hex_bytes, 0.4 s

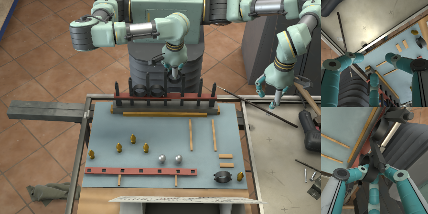R 53 947 950, 2 99 16, -2 -16 99, 1, tips 0 -13 146, 7 3 147, -5 2 146. L 370 912 794, -1 100 0, -8 0 -100, 46, tips 0 31 147, 27 -16 147, -26 -16 146. Base. Camera 1186, 0 77 64, 100 0 0

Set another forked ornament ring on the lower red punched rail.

8037AE93BAF08517E7FFF800800800800800800800800800800800800800800800ACF800800800800800800800800800800800800
